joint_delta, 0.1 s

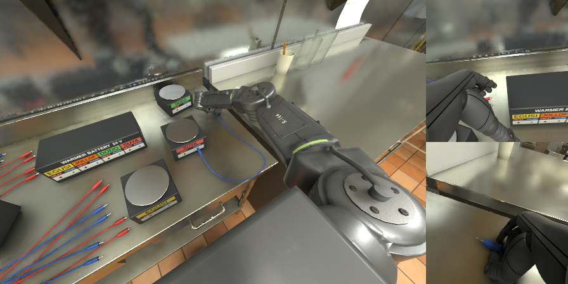R joints 80 28 -115 48 57 -64 146, 689 -366 -1, 45 1 -89, -8 -99 -5, 10, tips 15 24 91, 15 56 92, 5 36 63, -8 34 56, -18 33 50. L joints 114 80 -116 103 85 -37 57, 561 361 211, 20 -50 -84, -94 -34 -3, 81, tips 13 10 103, 18 -89 104, 3 -90 105, -11 -90 102, -24 -88 86. Torso joints 789. Base. Head -30 51. Camera 120 -37 553, 54 -32 -78, -51 -86 0

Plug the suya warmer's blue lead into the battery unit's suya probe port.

R494497501494498504501501t500500500i500500500m500500500r500500500l500500499 L500499500499501500500500 B500500500
